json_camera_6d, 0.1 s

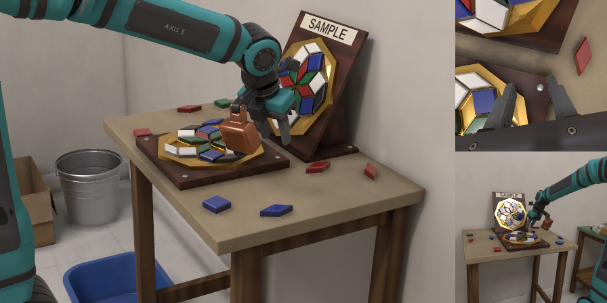R 102 -35 1367, 23 71 67, 80 25 -55, 42. Camera 579, 1 -92 -40
{"arm": {"position": [0.102, -0.035, 1.367], "rotation": [0.557, -0.661, 0.503, 0.797, 0.254, -0.548], "gripper": 0.042}}

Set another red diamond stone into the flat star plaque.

{"arm": {"position": [0.165, -0.024, 1.349], "rotation": [0.578, -0.513, 0.634, 0.807, 0.246, -0.537], "gripper": 0.042}}
